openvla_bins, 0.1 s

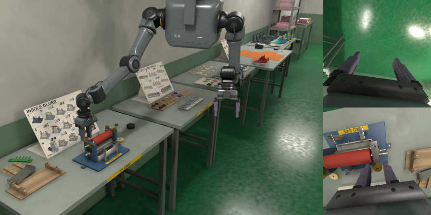R -408 159 1571, -2 92 38, -51 32 -80, 36. L 324 35 1453, -4 100 3, 95 5 -31, 94. Base. Camera 908, 2 -92 -38

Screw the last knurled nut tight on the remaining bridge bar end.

128 120 125 128 128 128 99 128 128 128 128 128 128 255 128 128 128
